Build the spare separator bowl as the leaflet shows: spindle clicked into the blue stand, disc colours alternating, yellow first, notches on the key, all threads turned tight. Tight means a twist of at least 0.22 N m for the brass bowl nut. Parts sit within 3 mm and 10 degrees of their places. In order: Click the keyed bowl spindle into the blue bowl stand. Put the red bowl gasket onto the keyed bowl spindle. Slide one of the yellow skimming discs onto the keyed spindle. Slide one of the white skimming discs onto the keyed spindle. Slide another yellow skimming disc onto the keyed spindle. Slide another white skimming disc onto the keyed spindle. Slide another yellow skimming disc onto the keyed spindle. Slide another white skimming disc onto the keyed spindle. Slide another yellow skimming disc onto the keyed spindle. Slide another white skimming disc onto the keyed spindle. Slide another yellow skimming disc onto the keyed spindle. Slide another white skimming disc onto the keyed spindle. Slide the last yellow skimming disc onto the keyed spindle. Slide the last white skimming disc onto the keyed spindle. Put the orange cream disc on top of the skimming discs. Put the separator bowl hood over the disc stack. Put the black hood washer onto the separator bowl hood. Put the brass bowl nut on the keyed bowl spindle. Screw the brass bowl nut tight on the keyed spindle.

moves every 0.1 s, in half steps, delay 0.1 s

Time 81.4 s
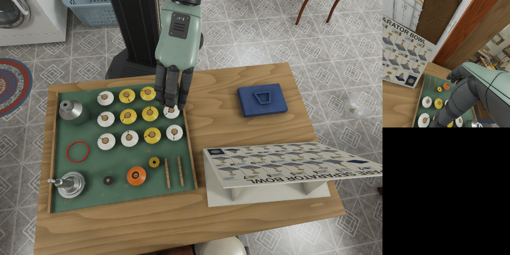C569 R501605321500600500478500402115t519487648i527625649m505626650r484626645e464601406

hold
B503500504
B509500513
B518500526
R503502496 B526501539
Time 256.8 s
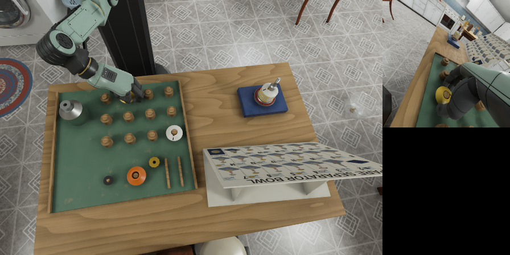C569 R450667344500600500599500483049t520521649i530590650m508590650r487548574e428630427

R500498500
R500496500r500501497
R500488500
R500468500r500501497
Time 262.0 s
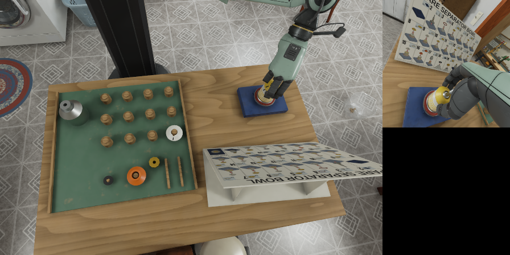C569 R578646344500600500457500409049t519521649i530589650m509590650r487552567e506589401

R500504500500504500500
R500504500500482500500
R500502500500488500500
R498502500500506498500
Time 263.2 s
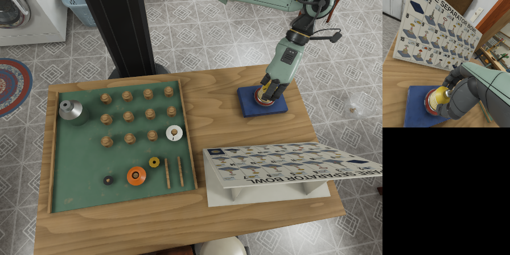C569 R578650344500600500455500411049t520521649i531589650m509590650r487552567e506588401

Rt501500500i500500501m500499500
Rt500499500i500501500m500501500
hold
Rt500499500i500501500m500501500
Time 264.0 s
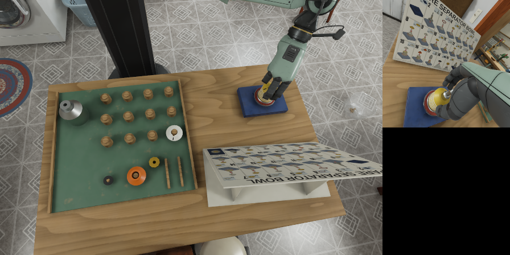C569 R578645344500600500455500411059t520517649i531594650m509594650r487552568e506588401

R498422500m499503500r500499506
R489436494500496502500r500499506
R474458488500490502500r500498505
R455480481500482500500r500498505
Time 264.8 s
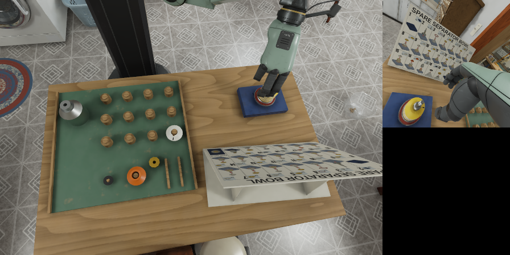C569 R562629337500600500475500403067t520513649i531599650m508599650r487548580e494601400

R411540461500464500500
R409542461500464500500
R409542461500464500500
R411542461500464500500
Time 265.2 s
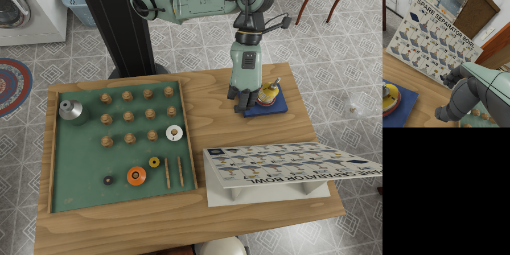C569 R542638329500600500502500400067t520513649i531599650m508599650r487548580e473615400

R411542461500466500500
R411542461500466500500
R411542463500464500500
R409542463498464500500
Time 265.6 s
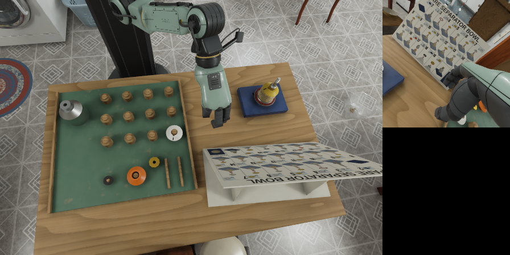C569 R523647320500600501529501404067t520513649i531599650m508599650r487548580e455623403

R409542461498466500500
R415540462500466500500
R423538465500468500500
R436530471500474500500
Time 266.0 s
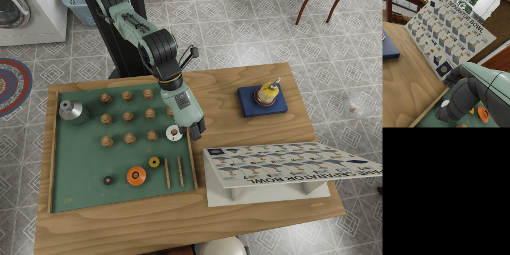C569 R503656312500600500554500416067t520513649i531599650m508599650r487548580e442626405

R453522480500482502500
R471512489498490502500
hold
R498502500500500500500
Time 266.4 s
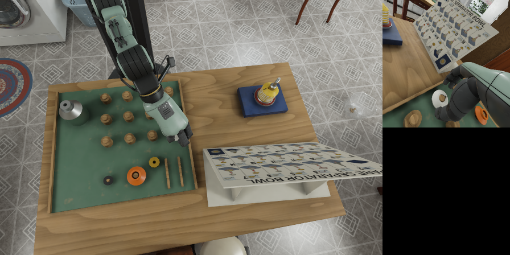C569 R495660309500600500564500423067t520513649i531599650m508599650r487548580e438627405

hold
R500500500
hold
hold
R500514500500502500500
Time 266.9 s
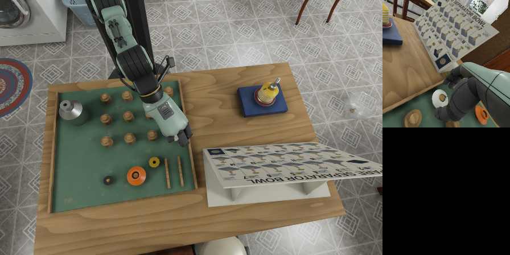C569 R494660309500600500564500423067t520513649i531599650m508599650r487548580e438627405

R498530498
R498532498
R498524500
R498514500
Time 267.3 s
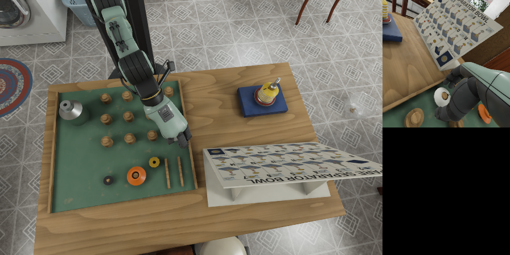C569 R494665308500600500563500422067t520513649i531599650m508599650r487548580e438627406

hold
R500500500
hold
Rt500502500i500499500m500498500
Rt500505500i500496500m500494500
Rt500509500i500492500m500491500
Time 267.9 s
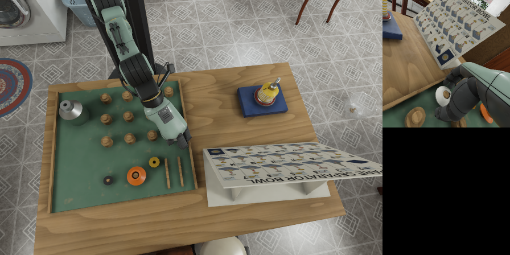C569 R494667308500600500563500422066t520514649i531599650m508598650r487548580e437627406

Rt500510500i500490500m500494500
Rt500504500i500495500m500494500
Rt500499500m500499500
Rt500504499i499497499m500496499r500500499
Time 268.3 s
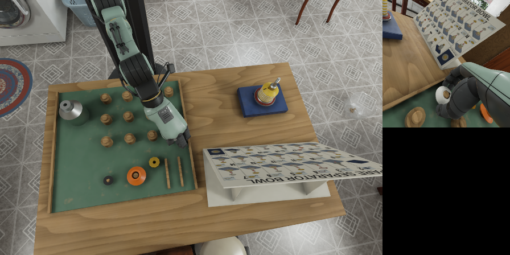C569 R494667308500600500563500422052t520520649i531591651m508591651r487548580e437627406

Rt501512498i499494499m500494498r500500496
Rt501516498i499493499m500493498
Rr500500496
Rt501516498i500491499m500491498r500500497
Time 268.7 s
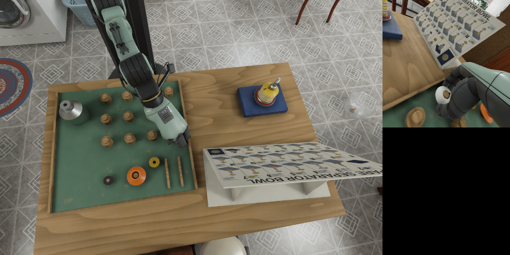C569 R494667308500600500563500422050t520521649i530590650m508590650r487548576e437627406

Rr500500497
Rr500500497
Rm500492498r500501497
R500496500
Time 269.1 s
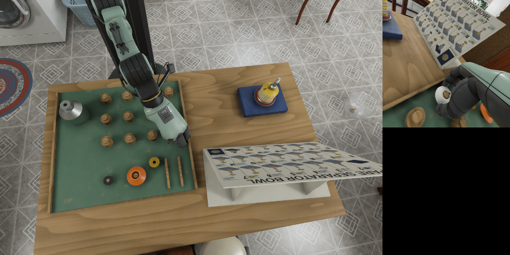C569 R494667308500600500563500422049t520521649i531589650m508589650r487548572e437627406

R500488500r500501497
R502468500500502500500
R506450503
R523448510500510500500r500502498
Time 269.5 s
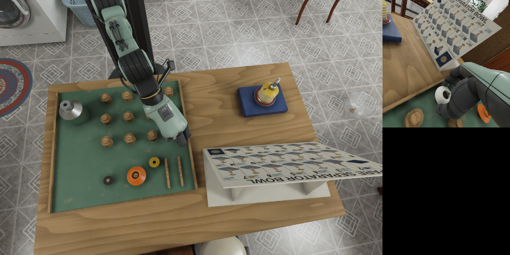C569 R494662308500600500562500422049t520521649i531589650m508589650r487550569e438627406

R542458519500518500500
R562464528502526500500
R576464532502534500500
R583462536500538502500
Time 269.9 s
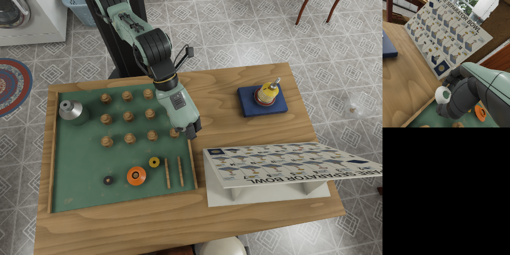C569 R505653313500600500549500413049t520521649i531589650m508589650r487551567e441626405

R585460536500538500500
R585462536500538500500
R583464536500536500500
R583462538500536500500
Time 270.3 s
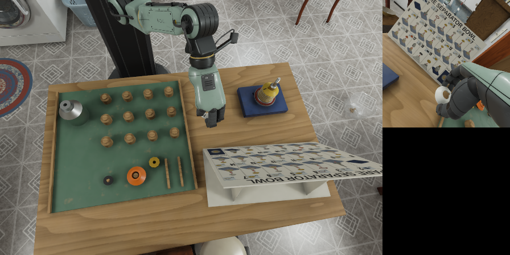C569 R523644321500600500521500402049t520521649i531589650m508589650r487552567e453624403

R585462538500538500500
R585462536502538500500
R583462536502536500500
R583462536500536500500
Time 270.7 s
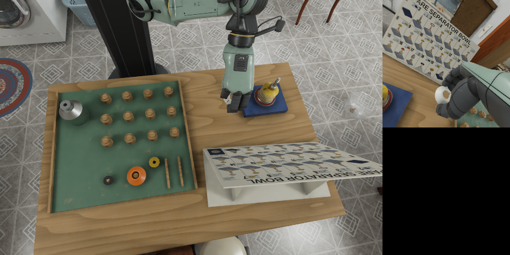C569 R542636329500600500492500400049t520521649i532589650m508589650r487552567e471617400

R583462538500536500500
R583468538500536500500
R581474535500536500500
R574484532502532500500
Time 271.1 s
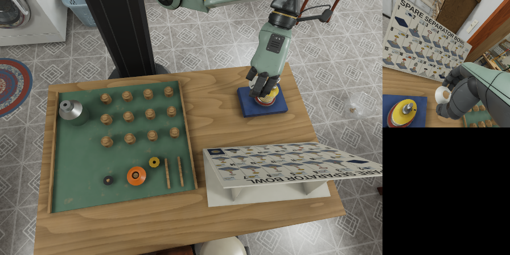C569 R558630336500600500468500405049t520521649i532589650m508589650r487552567e491604399

R565492527502526500500
R557500523500522498500
R547514520500520498500
R534530516500514498500
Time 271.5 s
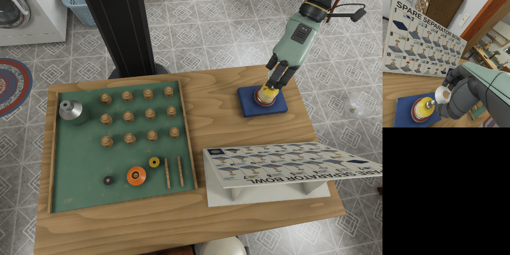C569 R573628342500600500448500415049t520521649i532589650m508589650r487552567e506587399

R517548509500508500500
R506560503
R502556500
R500542500
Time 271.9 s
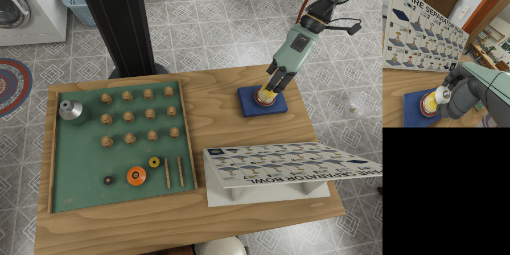C569 R578638344499600500442499419049t520521649i532589650m508589650r487552567e511580399

R498522500
hold
R500500500500500498500
hold
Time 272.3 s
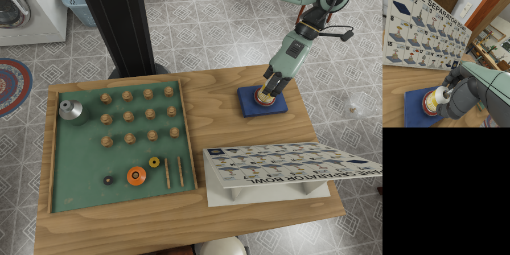C569 R578643344500600500442500419049t520521649i532589650m508589650r487552567e511580399

hold
R500506500500492500500
R498510500500486500500
R498510500500502500500
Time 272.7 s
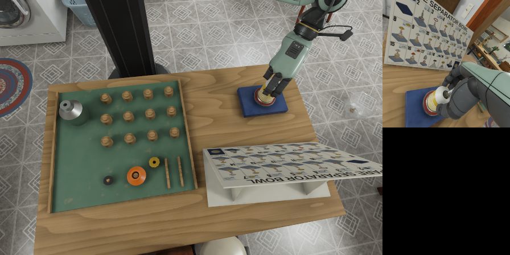C569 R578644344500600500445500416049t520521649i532589650m508589650r487552567e510582400

R500506500500522500500
R500502498500506500500
R500504500500482500500
R498504500500494500500i498492499m501493499
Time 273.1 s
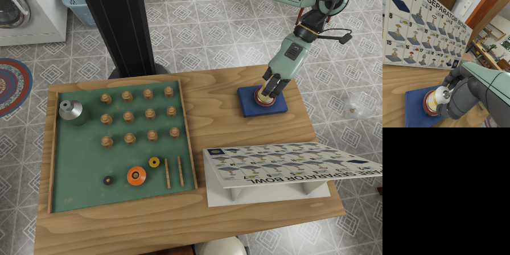C569 R578646344500600500443500418049t519521649i532589650m508589650r487552567e512579399

R500504500500516500500
R502506500500508500500
R502504500500484500500t501514497m500494498
R500502500t502513498i499492498
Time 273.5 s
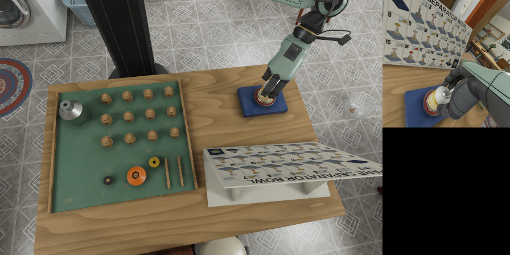C569 R578646344500600500442500419049t519521649i531589650m508589650r487552567e512579399

R500502500500502500500i499493498
R500508500500508500500t502515498i499492498
R500514500500504500500t502516498i499491499m500493499
R500512500
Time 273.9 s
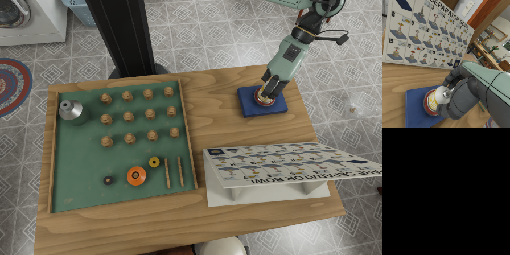C569 R578648344500600500443500418049t519521649i531589650m508589650r487552567e511581399

hold
hold
hold
R500500500500502500500t502514498i498492499
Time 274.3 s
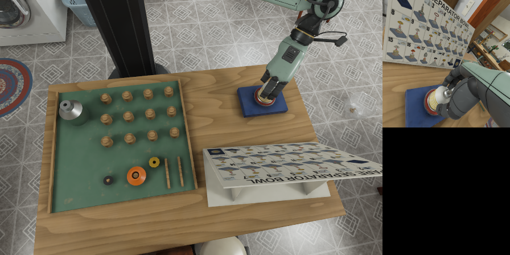C569 R578649344500600500442500418049t520521649i531589650m508589650r487552567e511580399

Rt501506499i499497499m500497499
Rt500499500i501500500m500501500
R500500500500498500500i501501500
Ri500501500m500501500
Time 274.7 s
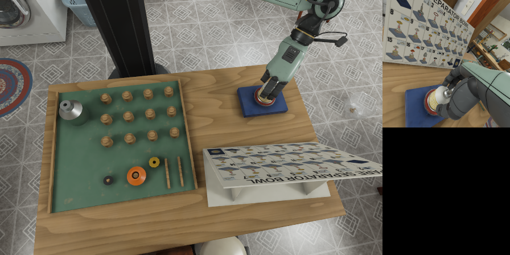C569 R578649344500600500442500419051t520520649i532590650m508590650r487552567e511580399

R500496500t500499500m500501500
R500470500t500498500i499502500m500502500
R500440500t500494500i500506500m500507500r500499502
R500424500t500492500i500509500m500509500r500498506
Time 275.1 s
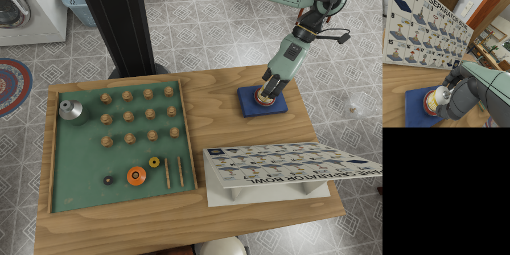C569 R578646344500600500442500418054t520519649i531591650m508592650r487552567e511581399

R496424499t500493500i500508500m500508500r500497508
R483440491r500498508
R469462479t500499500r500499506
R449486465500498502500r500500504
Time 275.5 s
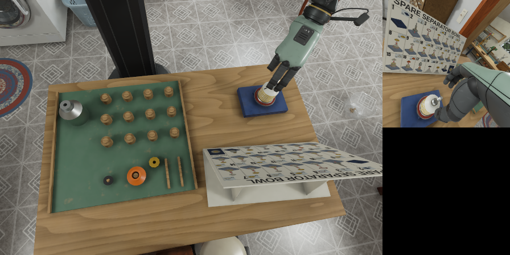C569 R576629343500600500443500418071t520511649i531601650m508601650r487548576e510583399

R431500452500496500500
R417512446
R410520443500498502500r500500501
R410526441500496502500
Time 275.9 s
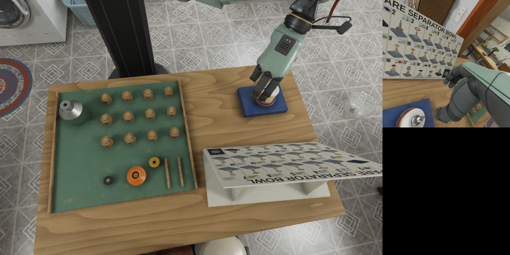C569 R563629334501600500444501417071t519511649i531601650m508601650r487548579e500594396

R412526441
R412526441500496502500
R410528441
R410528443500498500500
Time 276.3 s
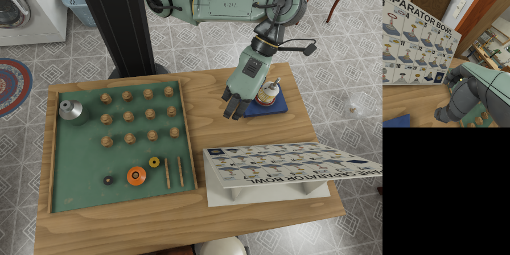C569 R540636320500600500447500415071t519511649i531601650m508601650r487548580e486604392

R412528443500496500500
R412528441
R412526441498496500500
R412526443
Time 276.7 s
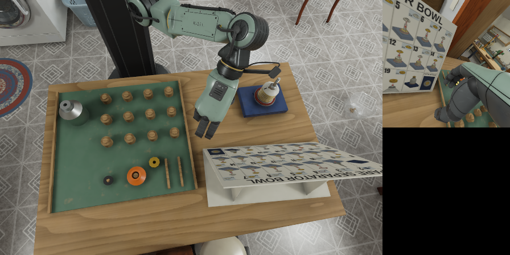C569 R523641309500600501449501414071t519511649i531601650m508601650r487548580e473611389

R412528443498498502500
R412528443500496502500
R412526441
R412526441498496500500
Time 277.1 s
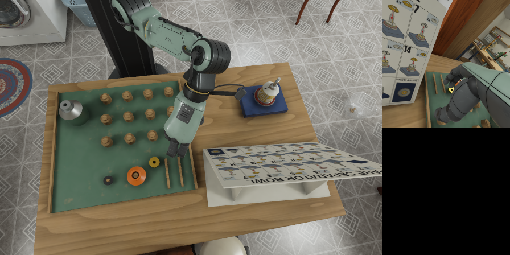C569 R501648295500600501452501412071t519511649i531601650m508601650r487548580e462615387

R410528443
R410526443498496500500
R412526443
R417526446498498500500
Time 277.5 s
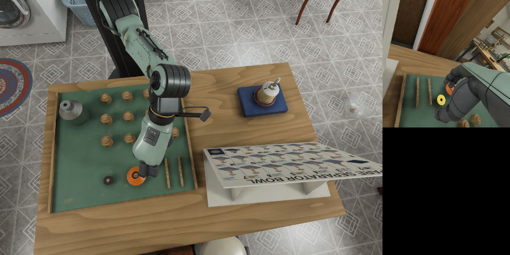C569 R481654282500600501455501411071t519511649i531601650m508601650r487548580e452617384

R427524452498498500500
R442518460498498502500
R458512473498498502500
R478506486
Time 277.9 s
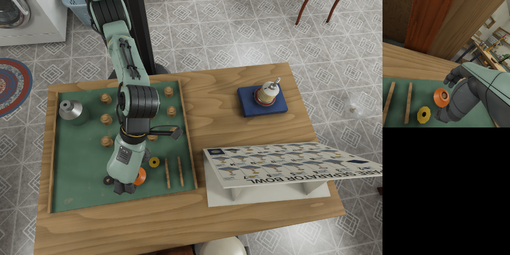C569 R466659272500600501456500410071t519511649i531601650m508601650r487548580e446617381

hold
hold
R502498500500500500500
hold
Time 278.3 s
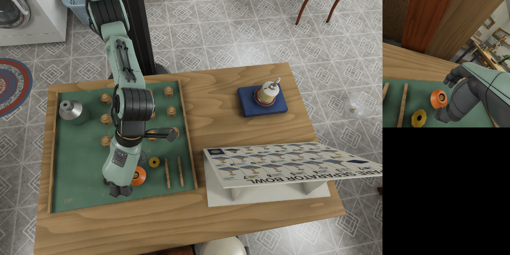C569 R465659271500600500457500410071t519511649i531601650m508601650r487548580e445617380

hold
hold
R500520500
R500538502
R500540502
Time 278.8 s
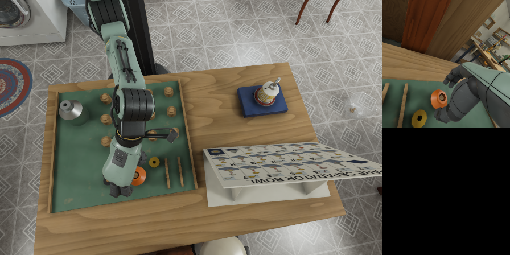C569 R465659271500600500457500410071t519511649i531601650m508601650r487548580e445617380

R500530500
R500516502
hold
R500500500
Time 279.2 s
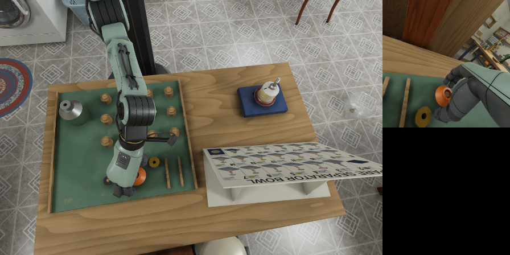C569 R465667271500600500457500410071t519511649i531601650m508601650r487548580e445617381

hold
Rt500502500i500499500m500498500
Rt500505500i500496500m500494500
R500498500t500508500i500492500m500491500
Rt500510500i500490500m500494500
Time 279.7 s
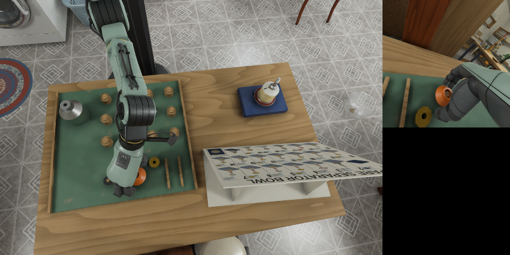C569 R465667271500600500457500410065t520514649i531599650m508598650r487548580e445617381

Rt500504500i500495500m500494500
Rt500503500i500495500m500495500
Ri500498500m500497499
Rt500509499i499495499m500496498r500500497
